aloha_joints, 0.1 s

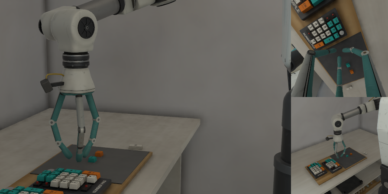R joints 80 34 -100 93 -101 74 -58, 495 -76 60, 0 1 -100, 49 -87 0, 25, tips 0 -19 199, 16 9 200, -16 9 200. Torso joints 396. Base. Camera 138 891 399, 20 -96 -20, -98 -20 1
[1.396, 0.590, -1.748, 1.616, -1.755, 1.292, -1.011, 0.14, 0.000, -0.019, 0.199, 0.016, 0.009, 0.200, -0.016, 0.009, 0.200, 0.396, 0.000, 0.000, 0.000]

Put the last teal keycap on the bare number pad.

[1.395, 0.738, -1.786, 1.653, -1.761, 1.241, -1.096, 0.15, 0.000, -0.019, 0.199, 0.017, 0.009, 0.200, -0.017, 0.009, 0.200, 0.395, 0.000, 0.000, 0.000]
